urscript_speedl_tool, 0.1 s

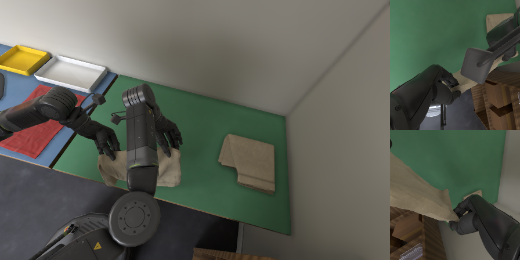R -27 584 274, 43 56 -71, 16 73 67, 5, tips 17 36 124, 20 56 126, 4 56 125, -12 52 122, -28 83 109. L -211 585 253, 43 56 -71, -16 -73 -67, 5, tips 15 -36 124, 21 -56 126, 4 -56 125, -13 -52 123, -28 -51 109. Base. Camera 885, 9 84 54, 99 -11 0

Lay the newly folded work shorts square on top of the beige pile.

speedl(in_tool([-0.044, -0.012, 0.050, 0.21, -0.19, -0.13]), a=5) # right
rq_move(255) # right
set_thumb([0.000, 0.000, 0.000]) # right
set_index([0.000, 0.000, 0.000]) # right
set_middle([0.000, 0.000, 0.000]) # right
set_ring([0.000, 0.000, 0.000]) # right
set_little([0.000, 0.000, 0.000]) # right
speedl(in_tool([0.044, 0.021, 0.065, -0.22, 0.15, -0.10]), a=5) # left
rq_move(255) # left
set_thumb([0.000, 0.000, 0.000]) # left
set_index([0.000, 0.000, 0.000]) # left
set_middle([0.000, 0.000, 0.000]) # left
set_ring([0.000, 0.000, 0.000]) # left
set_little([0.000, 0.000, 0.000]) # left
set_base([0.000, 0.000, 0.00])
